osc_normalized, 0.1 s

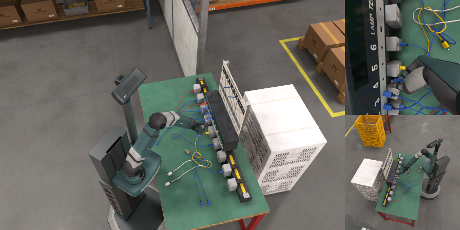R 240 603 151, 5 94 -34, 20 -34 -92, 2, tips 18 33 125, 16 55 126, 6 45 63. Base. Camera 722 -526 1874, -34 50 -80, 84 54 -2

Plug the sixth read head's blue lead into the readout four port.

[0.004, 0.003, 0.001, 0.000, 0.000, 0.000, 1.00, 0.000, 0.000, 0.000, 0.000, 0.000, 0.000, 0.000, 0.000, 0.000, 0.000, 0.000, 0.000]
